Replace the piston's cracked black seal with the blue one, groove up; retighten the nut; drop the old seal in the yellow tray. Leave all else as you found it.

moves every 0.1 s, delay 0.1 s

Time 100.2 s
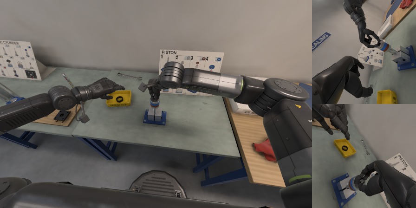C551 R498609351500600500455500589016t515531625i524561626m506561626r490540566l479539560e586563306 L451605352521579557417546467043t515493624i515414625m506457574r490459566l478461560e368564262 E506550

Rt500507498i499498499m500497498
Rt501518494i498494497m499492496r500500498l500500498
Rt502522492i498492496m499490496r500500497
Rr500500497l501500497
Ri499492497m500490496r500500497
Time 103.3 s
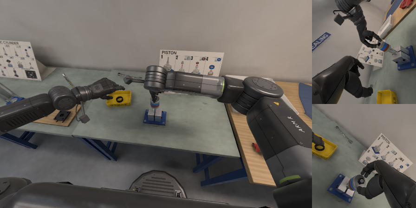C551 R499609351500600500510500599038t516519625i524572625m506571625r490541562l478539559e574564309 L451605352521579557417546467043t515493624i515414625m506457574r490459566l478461560e368564262 E506550

Rr500500502
Rt500503500r500500502
hold
Rr500499501
hold
R501497499t500497500i500502500m500503501
R501487499t500492500i500508500m500508501
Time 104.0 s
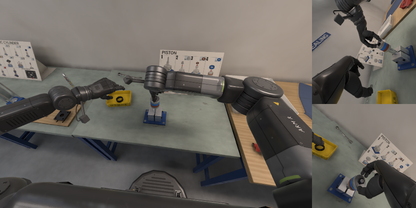C551 R499609351500600500510500599035t515522625i524572625m506571625r490540566l478539560e574564309 L451605352521579557417546467043t515493624i515414625m506457574r490459566l478461560e368564262 E506550

R503476498501500501500t500487500i500513500m500513500
R513470492503501505500t500485500i500515500m500515500
R526472486506501510500
R540477479509502515500
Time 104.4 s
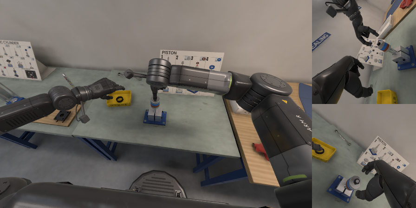C551 R501600349496600502511498599065t515507625i524587626m506587626r490540566l478539560e577561309 L451605352521579557417546467043t515493624i515414625m506457574r490459566l478461560e368564262 E506550

R548484475511502518500i500501500
R551489473511502520500
R550489474511502520500
R545490475510502518500
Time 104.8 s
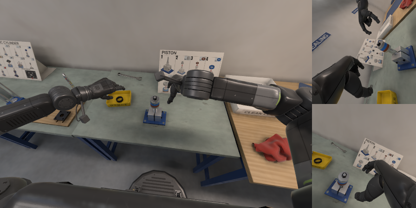C551 R518594341472594517515487598071t515504625i524589626m506590626r490540566l478539560e602564298 L451605352521579557417546467043t515493624i515414625m506457574r490459566l478461560e368564262 E506550

R540491478509502516500
R532493482507501513500
R526495487506501510500
R515497492
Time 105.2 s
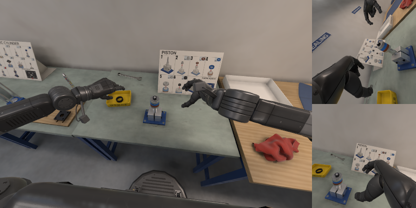C551 R532590333454584529521479595071t515504625i524589626m506590626r490540566l478539560e623567276 L450605352521579557417546467043t515493624i515414625m506457574r490459566l478461560e368564262 E506550

hold
R500499500500500501500
hold
hold
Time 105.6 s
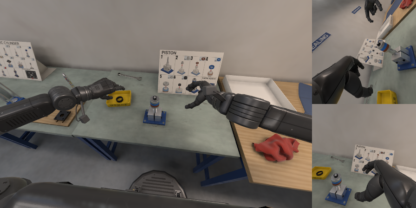C551 R535590332451582531522478595071t515504625i524589626m506590626r490540566l478539560e627567269 L450605352521579557417546467043t515493624i515414625m506457574r490459566l478461560e368564262 E506550

hold
hold
hold
hold
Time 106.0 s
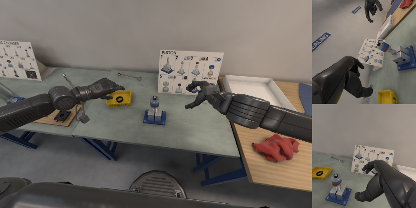C551 R535590332451582531522478595071t515504625i524589626m506590626r490540566l478539560e627568269 L450605352521579557417546467043t515493624i515414625m506457574r490459566l478461560e368564262 E506550

hold
hold
hold
hold
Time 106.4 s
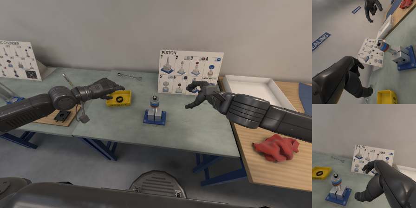C551 R535590332451582530522478595071t515504625i524589626m506590626r490540566l478539560e627568269 L450605352521579557417546467043t515493624i515414625m506457574r490459566l478461560e368564262 E506550

done
